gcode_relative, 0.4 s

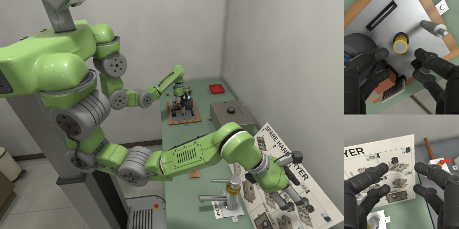R 624 -370 319, 68 -15 -71, -21 -98 0, 36, tips 19 -26 147, 18 26 147, -18 26 146, -18 -26 147. L 413 482 99, 2 1 -100, -65 -76 -2, 36, tips 19 26 147, 18 -26 147, -18 -26 146, -18 26 147. Base. Camera 313 -630 807, 2 82 -58, 99 -8 -8

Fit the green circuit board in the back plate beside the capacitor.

T1 G91 G1 X-0.2 Y-0.3 Z0.0 A0.0 B0.0 C0.0 S35.8
T2 G91 G1 X-0.1 Y0.4 Z1.4 A0.0 B0.0 C0.0 S35.7
